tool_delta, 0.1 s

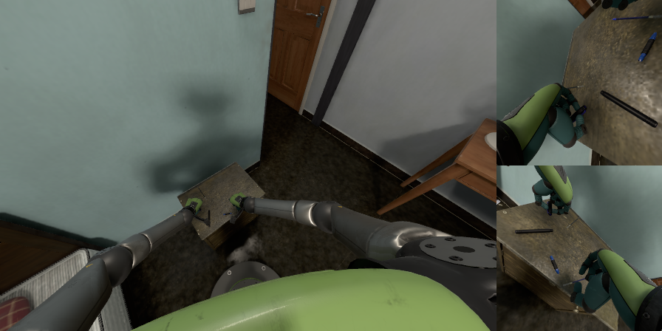R -65 897 359, 1 100 2, -70 -1 71, 7, tips 17 31 106, 18 63 107, 6 43 75, -10 40 66, -22 39 60. L -294 924 356, -25 97 6, -24 0 -97, 3, tips 18 -34 106, 18 -59 108, 7 -45 63, -10 -42 56, -22 -42 51. Camera 949, 0 81 59, 100 0 0

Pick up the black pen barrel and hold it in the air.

R495503511498493482500t500500500i500500500m499500500r499500500l500500500 L500500500500500500497t500496498i501506497m500500500r500498499l500500500
